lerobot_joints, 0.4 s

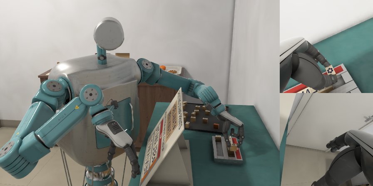R joints 66 51 -35 132 55 -107 55, 468 -238 176, 0 0 -100, 100 0 0, 96, tips 15 -12 123, 21 106 124, 4 106 125. L joints 54 55 -47 116 34 -78 91, 565 273 69, 23 -33 -92, -82 -57 0, 9, tips 15 -31 124, 15 -65 125, 7 -45 62. Torso joints 260. Base. Camera 1032 -710 650, -68 66 -32, 71 71 -3
{"right_j1.pos": 66.0, "right_j2.pos": 50.5, "right_j3.pos": -34.9, "right_j4.pos": 131.6, "right_j5.pos": 55.4, "right_j6.pos": -106.7, "right_j7.pos": 55.1, "right_grip.pos": 100, "right_thumb_x.pos": 15.0, "right_thumb_y.pos": -12.0, "right_thumb_z.pos": 123.1, "right_index_x.pos": 21.2, "right_index_y.pos": 105.6, "right_index_z.pos": 124.3, "right_middle_x.pos": 4.0, "right_middle_y.pos": 106.3, "right_middle_z.pos": 125.3, "left_j1.pos": 54.4, "left_j2.pos": 55.3, "left_j3.pos": -46.8, "left_j4.pos": 116.1, "left_j5.pos": 34.4, "left_j6.pos": -78.2, "left_j7.pos": 91.5, "left_grip.pos": 9, "left_thumb_x.pos": 15.1, "left_thumb_y.pos": -31.2, "left_thumb_z.pos": 124.4, "left_index_x.pos": 15.4, "left_index_y.pos": -64.6, "left_index_z.pos": 125.1, "left_middle_x.pos": 6.6, "left_middle_y.pos": -45.0, "left_middle_z.pos": 62.2, "t1.pos": 259.7, "forward.pos": 0.0, "left.pos": 0.0, "turn_left.pos": 0.0}

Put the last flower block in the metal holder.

{"right_j1.pos": 66.0, "right_j2.pos": 50.5, "right_j3.pos": -34.9, "right_j4.pos": 131.5, "right_j5.pos": 55.4, "right_j6.pos": -106.7, "right_j7.pos": 55.1, "right_grip.pos": 100, "right_thumb_x.pos": 15.0, "right_thumb_y.pos": -12.0, "right_thumb_z.pos": 123.1, "right_index_x.pos": 21.2, "right_index_y.pos": 105.6, "right_index_z.pos": 124.3, "right_middle_x.pos": 4.0, "right_middle_y.pos": 106.3, "right_middle_z.pos": 125.3, "left_j1.pos": 52.2, "left_j2.pos": 55.0, "left_j3.pos": -47.5, "left_j4.pos": 116.1, "left_j5.pos": 32.1, "left_j6.pos": -76.7, "left_j7.pos": 92.6, "left_grip.pos": 0, "left_thumb_x.pos": 16.0, "left_thumb_y.pos": -45.6, "left_thumb_z.pos": 119.8, "left_index_x.pos": 17.3, "left_index_y.pos": -50.7, "left_index_z.pos": 121.2, "left_middle_x.pos": 6.6, "left_middle_y.pos": -45.1, "left_middle_z.pos": 62.1, "t1.pos": 259.7, "forward.pos": 0.0, "left.pos": 0.0, "turn_left.pos": 0.0}
